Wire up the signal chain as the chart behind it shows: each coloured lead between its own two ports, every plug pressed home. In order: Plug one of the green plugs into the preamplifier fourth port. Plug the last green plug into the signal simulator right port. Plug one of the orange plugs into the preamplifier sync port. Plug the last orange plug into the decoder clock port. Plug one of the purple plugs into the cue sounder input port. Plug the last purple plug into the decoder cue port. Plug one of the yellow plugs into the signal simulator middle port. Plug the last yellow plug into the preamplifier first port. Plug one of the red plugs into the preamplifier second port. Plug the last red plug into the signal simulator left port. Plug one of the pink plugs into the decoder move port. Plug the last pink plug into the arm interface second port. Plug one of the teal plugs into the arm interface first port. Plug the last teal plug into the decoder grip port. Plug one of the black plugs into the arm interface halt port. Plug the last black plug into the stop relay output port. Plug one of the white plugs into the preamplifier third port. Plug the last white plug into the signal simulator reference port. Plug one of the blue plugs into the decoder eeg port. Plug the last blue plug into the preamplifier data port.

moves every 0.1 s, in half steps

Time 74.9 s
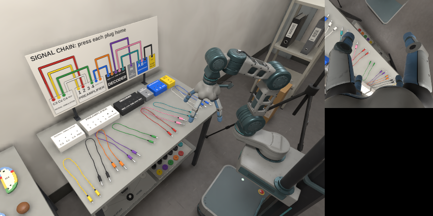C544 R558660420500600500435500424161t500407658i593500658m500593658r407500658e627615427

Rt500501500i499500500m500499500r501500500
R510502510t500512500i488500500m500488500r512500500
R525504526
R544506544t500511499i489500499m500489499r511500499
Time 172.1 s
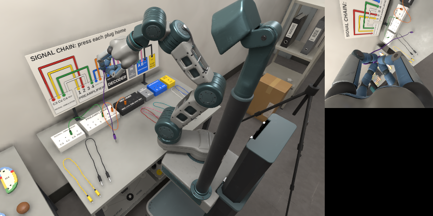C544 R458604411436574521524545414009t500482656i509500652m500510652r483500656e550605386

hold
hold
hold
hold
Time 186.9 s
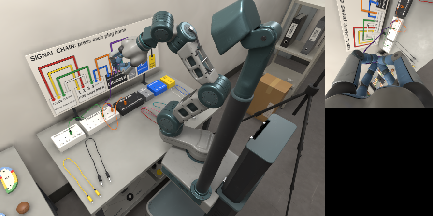C544 R467610428439573530513546412006t500484655i509500652m500508652r484500655e555609389

R578528596501526496500
R576538595495524493500
R572546595493522493500
R563562591491516496500
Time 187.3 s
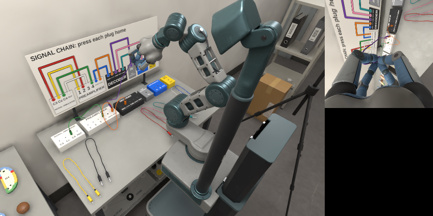C544 R483619448447577536500543410006t500484655i509500652m500508652r484500655e563612394

R549580580490508500500
R532596572489500504500
R516606569488494508500
R508608571491492512500
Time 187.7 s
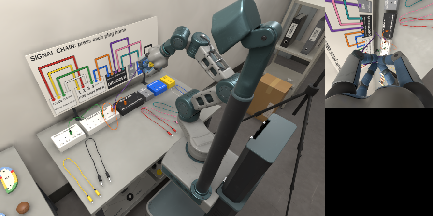C544 R489640463444577529500535406005t500484654i509500652m500508652r484500655e575613400

R508602579493494515500
R509594586495498515500
R510590590497500514500
R509590594502504511500
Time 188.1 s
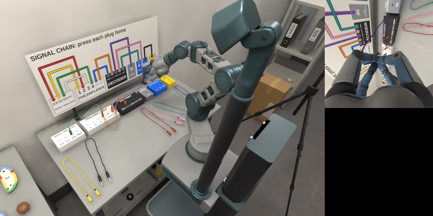C544 R491659481436573525499532405005t500484654i509500652m500508652r484500655e573606406

R509590594506506509500
R510592592509508506500
R514592591510510502500e472472596
R514594589513510499500t500516490m500472477r529500477e486480609
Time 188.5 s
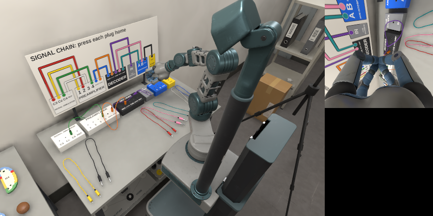C544 R494678500435569533493537407000t500490651i509500652m500508652r490500652e566598423

R513596584517510497500e488492618
R507580567515508495500t500493506i506500506m500506506r495500505e484502597
R501542533
R496510507504502499500t500496505i504500505m500504505r497500504
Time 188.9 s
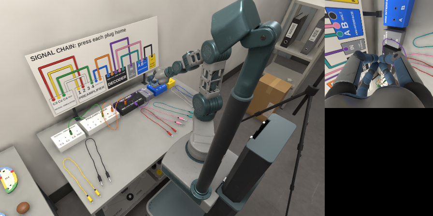C544 R495692511439568540490544411010t500484656i514500657m500513657r486500656e563598442

R496498499t500501502i498500502m500498502r502500502
Rt500504500i496500500m500495500
R500500500t500505500i495500500m500494500r505500500
Rt500505500i494500500m500494499r506500500
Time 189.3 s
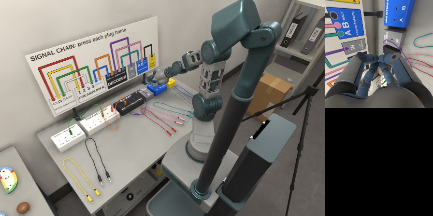C544 R495691511439568541490545411005t500488658i512500659m500511659r488500658e563598442

Rt500505500i494500499m500494499r507500499
Rt500507499
R497502495495504503500t500505497i492500495m500491495r508500495
R490502478479516512500t500500497i497500496m500496496r503500496e507500495
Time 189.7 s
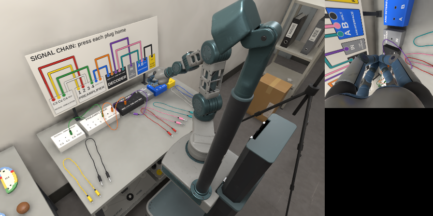C544 R495691510438568541487542410003t500489659i511500659m500511659r489500659e563598442

R482504458463532523500t500494499i505500498m500505498r495500498e514500491
R478504447445548529500t500490500i510500499m500510499r490500499e519500490
R477506444433558535500t500492500m500510499e520500494
R478504447427562536500e519502498
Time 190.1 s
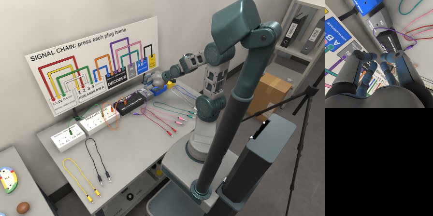C544 R490693499436569535449497414021t500480658i520500658m500520658r480500658e567598440

R480504449425562536500i503500500r497500500e518504500
R481504453424564533500t500499500m500501500e516506501
R481506455424564531500e512506502
R480508457423564529500e499504504
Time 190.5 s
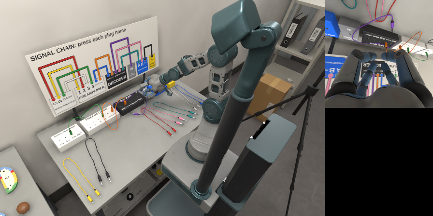C544 R486694489434570527426445461024t500479658i521500658m500522657r479500658e570599439

R478514459423564525500e493504505
R475524462422564523500
R476532467422566521500
R476544479423566519500
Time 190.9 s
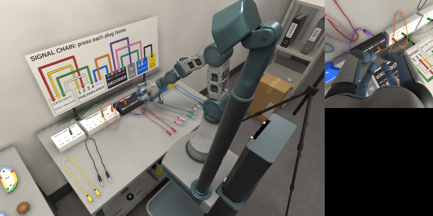C544 R481699481433572518435432533024t500478658i522500658m500522657r479500658e566600442

R473556492425564517500
R474570507436556513500
R476576516451542508500
R480570516475522503500
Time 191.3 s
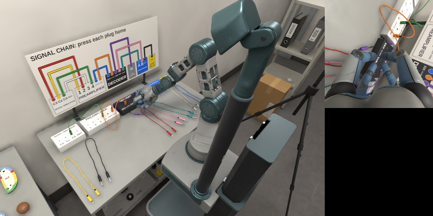C544 R475714483433573512461451578024t500478658i522500658m500522657r479500658e553605453

R487554516492508500500
R494530509
R497510504
hold
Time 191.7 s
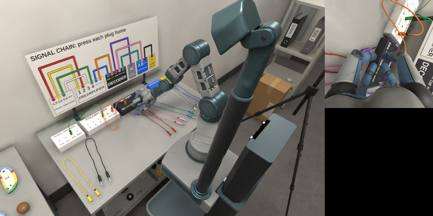C544 R474720485433573512462452579024t500478658i522500658m500522657r479500658e547610459

hold
R498518491
R497538483
R496550479
